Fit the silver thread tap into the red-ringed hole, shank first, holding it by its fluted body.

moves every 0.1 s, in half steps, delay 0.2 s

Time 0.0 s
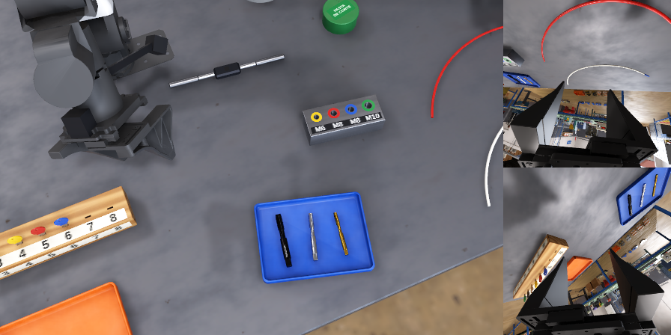C565 R457674334523583449590462478075 L603674393495586449600502493075

hold
R509500499
R522500497501498503500
R547502493502496507500
R575502485501496511500
R601506475501496517500
R622510465497496522480
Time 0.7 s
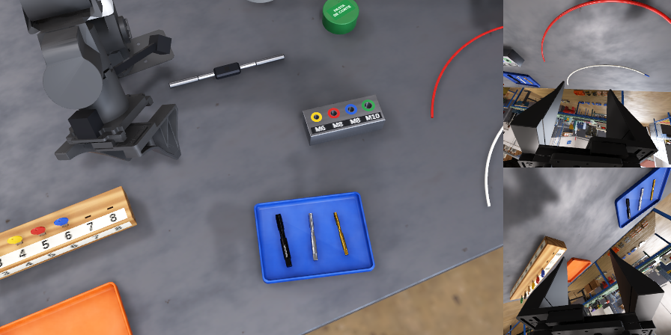C565 R461674334524584451591464482075 L603674393495586449600502493075

R637516458493496527500
R642524455490494528461
R642538455485492531500
R637552456482490534495
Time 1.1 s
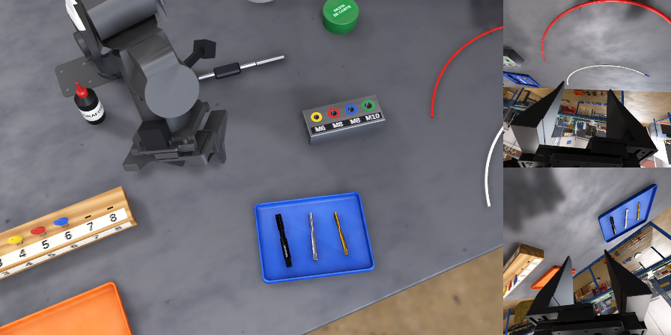C565 R481676332519587455596474490044 L603674393495586449600502493075

R624562459478488533500
R607566464475488530500
R580558468477488524500
R556544472479492518500
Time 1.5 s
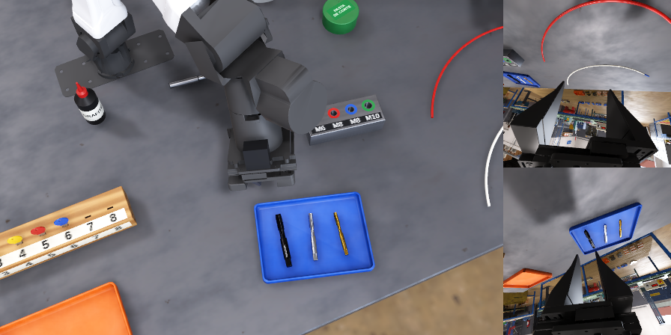C565 R503684327510587452599489500028 L603674393495586449600502493075

R534526475481494513500
R518514479
hold
hold
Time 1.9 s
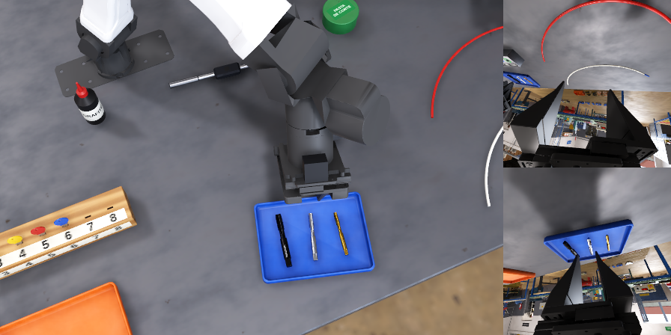C565 R512692325505584446600498506028 L603674393495586449600502493075

R503498491
R503498492496498501500
hold
hold
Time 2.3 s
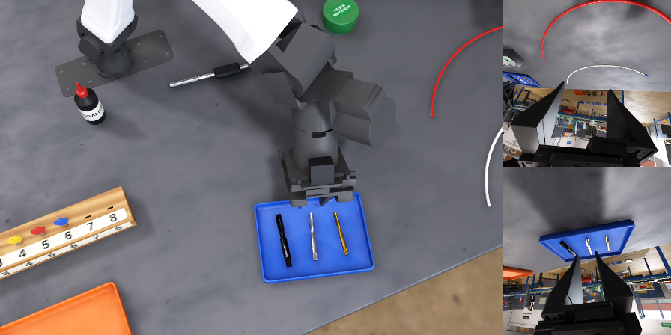C565 R512692324504583444600500506028 L603674393495586449600502493075

R503506491499502497500
R506518487500506494500
R508532484501508492500
R508542482501508490500
R510542482
R510534484498502493500
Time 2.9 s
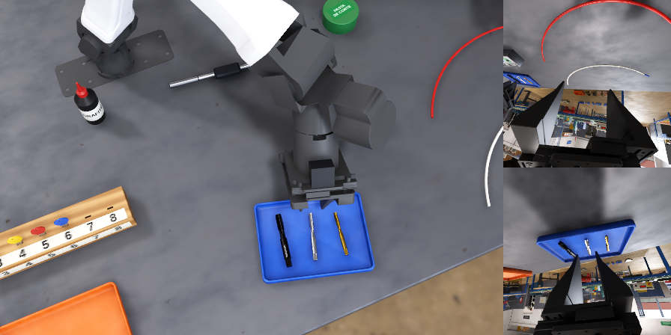C565 R512695323503583444600499504028 L603674393495586449600502493075

R513524487
R511516491
R511510493497500495500
hold
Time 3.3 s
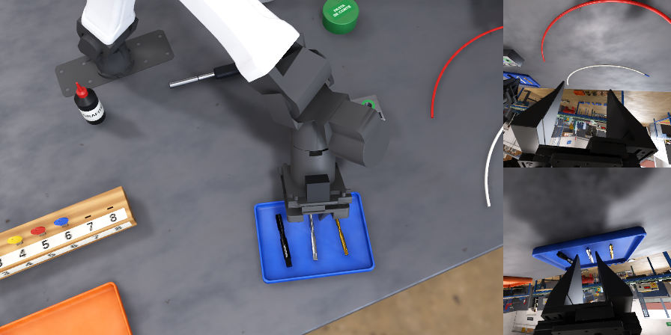C565 R512700321504583444600497503028 L603674393495586449600502493075

hold
R505504497499500497472
hold
hold
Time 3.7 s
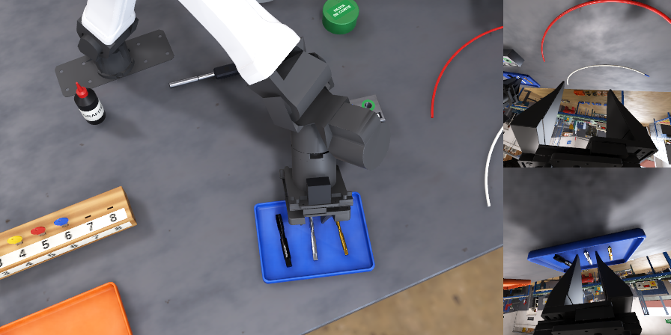C565 R513700320505582443600496503028 L603674393495586449600502493075

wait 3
R502488501501500498500
R503470503506502496500
R507444517515504488500
R513418536530508481500
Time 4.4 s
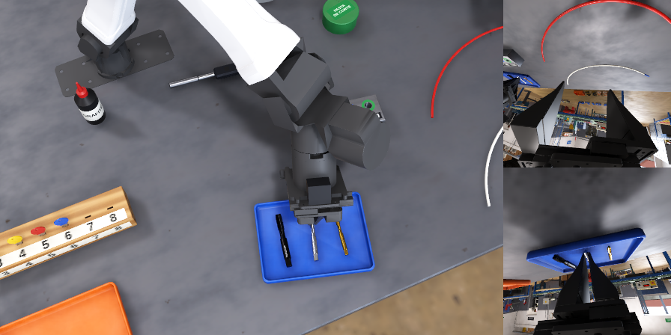C565 R513700320505582443600496503006 L603674393495586449600502493075

R515404573553516469500
R518402609574522462500
R518414647594530460500
R519430675606534460500
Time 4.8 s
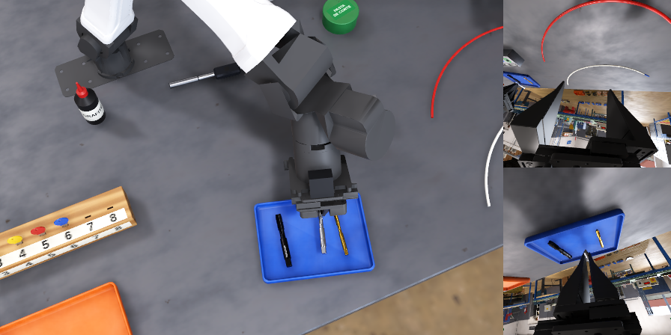C565 R517687322513585450599484499006 L603674393495586449600502493075

R523446687614540463500
R526458684619544466500
R530466668620548471500
R530472648618550475500
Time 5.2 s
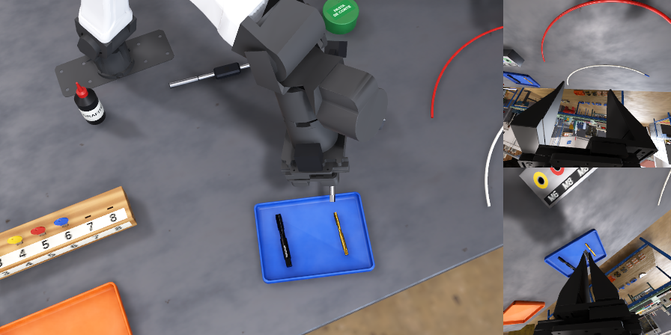C565 R520678342527595486593470476006 L603674393495586449600502493075

R530476616609548478500
R529480584597542482500
R529480552575534483500
R526482528556526485500
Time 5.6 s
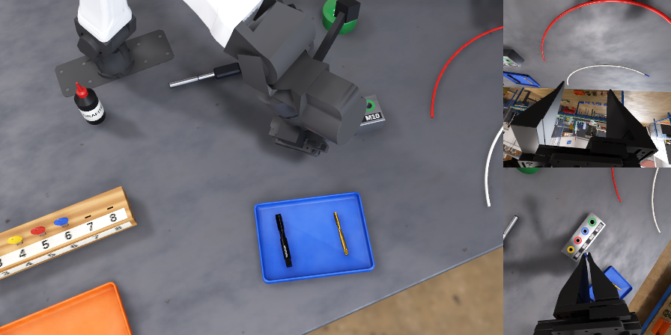C565 R522677362537589527582483445006 L603674393495586449600502493075

R520486515538518488500
hold
R511490504515506492500
R510494501510504495500
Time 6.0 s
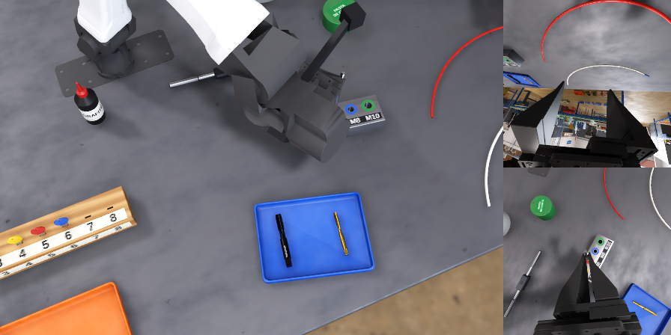C565 R524676366545577544573496432006 L603674393495586449600502493075

hold
hold
R501508498511504506500
R497520495515504511500
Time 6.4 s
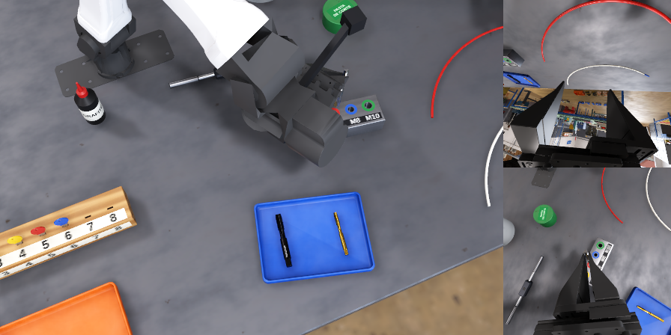C565 R525675367547575547572497431006 L603674393495586449600502493075

R496528492511504510500
R497526495506502506500
R498518499502500501500
hold
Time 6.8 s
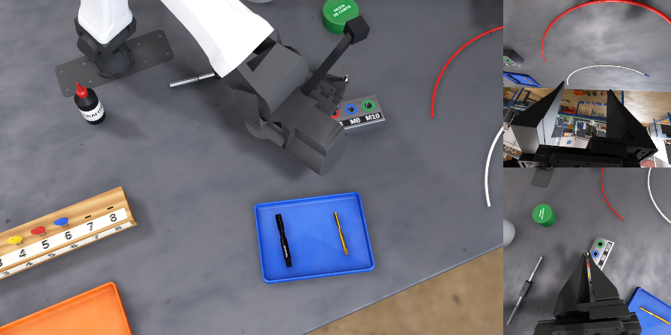C565 R525679365545575549571503430006 L603674393495586449600502493075

hold
hold
R501510496498498499500
R501516496
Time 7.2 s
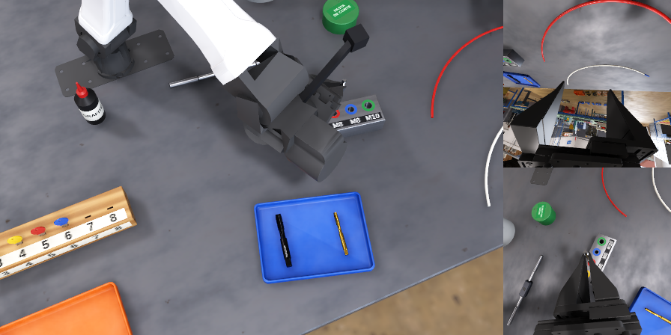C565 R524680366545575549571503430006 L603674393495586449600502493075

R503518499499500502500
R504514499500502500500
R502512501501500496500
R501508498505500491500
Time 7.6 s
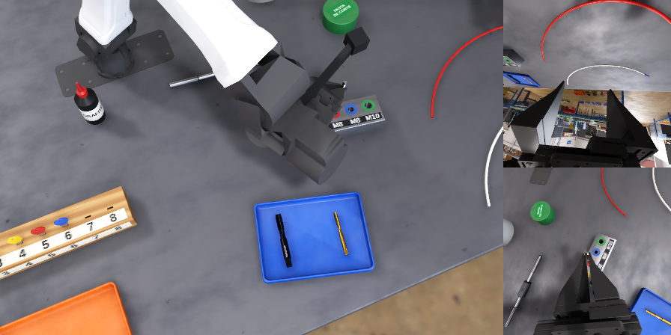C565 R524681366545574550571504430006 L603674393495586449600502493075

R496506492514498484500
R494506487520498477500
R490512486524498474500
R492514487522496472500
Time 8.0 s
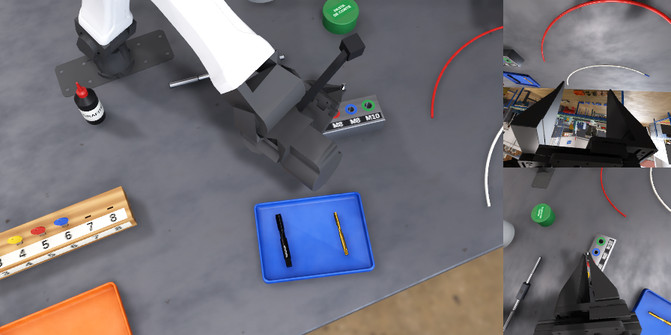C565 R524682365549569554571505430006 L603674393495586449600502493075

R494514492514496477500
hold
hold
hold
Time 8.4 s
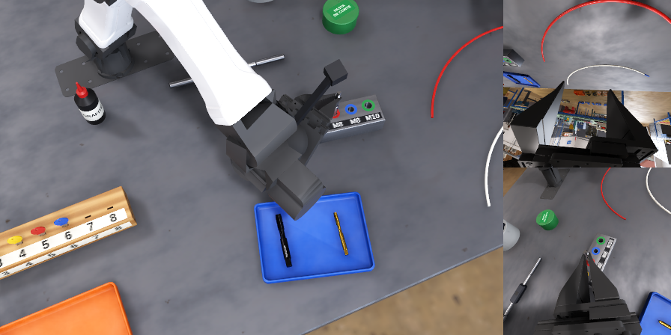C565 R522684363554558561572506430006 L603674393495586449600502493075

R501508498496500499500
R497520495494502504500
R496536494490502511500
R494548492489502515500
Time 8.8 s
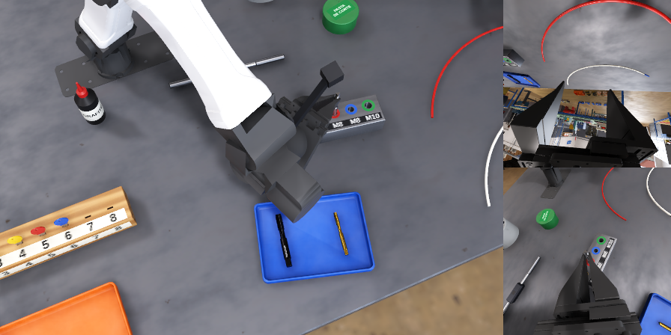C565 R522685364555558561572504431006 L603674393495586449600502493075

R494546492488500517500
R492542491489500515500
hold
hold
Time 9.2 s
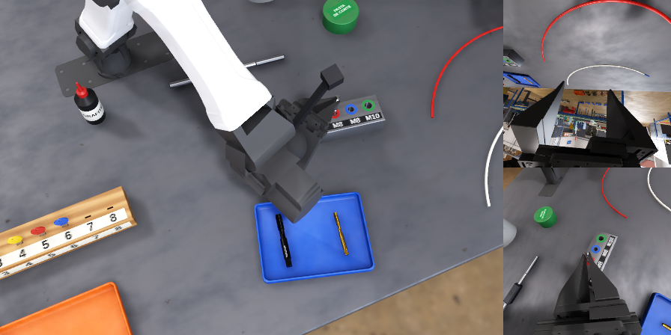C565 R522687364554559560572505431006 L603674393495586449600502493075

R497516495494500506500
R501502498499500502529
R503498499502500501500
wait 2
R500498500
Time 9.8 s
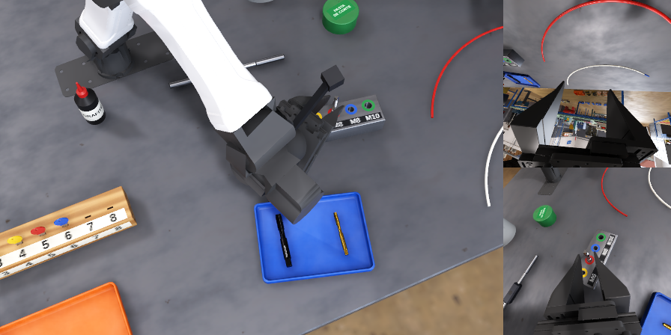C565 R523687364554559560572505431035 L603674393495586449600502493075

R492488493
R484472484
R472442471
R461414466
